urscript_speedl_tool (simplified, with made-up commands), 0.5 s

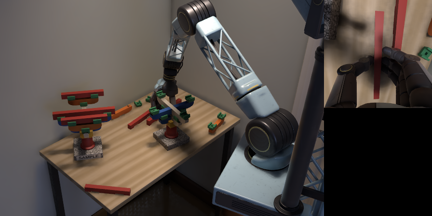R 23 1194 1755, -14 99 -6, -76 -7 65, 21, tips 0 -23 176, 30 20 178, 0 21 178, -30 21 178. Camera 1226, 1 56 83, 100 -1 0

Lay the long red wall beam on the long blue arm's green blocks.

speedl(in_tool([0.005, 0.003, -0.037, 0.00, 0.00, 0.00]), a=5)
rq_move(255)
set_thumb([0.000, 0.028, -0.012])
set_index([0.000, -0.012, -0.005])
set_middle([0.000, -0.011, -0.005])
set_ring([0.000, -0.012, -0.005])
